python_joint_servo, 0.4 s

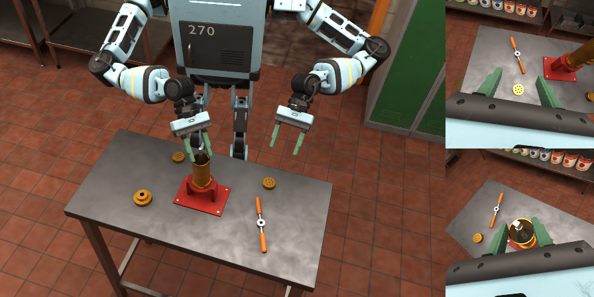R joints 75 19 -70 96 -142 66 41, 570 20 219, 62 39 -68, 53 -85 0, 45. L joints 50 65 -51 126 39 -57 -136, 486 270 197, 71 -22 -67, -30 -96 1, 66. Torso joints 509. Base. Camera 1328 171 1140, -65 -7 -76, -13 99 1
right.servo_j([1.303, 0.334, -1.215, 1.670, -2.485, 1.143, 0.712])
right.gripper.move(0.045)
left.servo_j([0.878, 1.141, -0.894, 2.196, 0.685, -0.987, -2.367])
left.gripper.move(0.066)
torso.move(0.509)
base.move(0.000, 0.000, 0.000)

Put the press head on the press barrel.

right.servo_j([1.329, 0.408, -1.193, 1.756, -2.366, 1.179, 0.640])
left.servo_j([0.879, 1.140, -0.895, 2.195, 0.685, -0.987, -2.368])
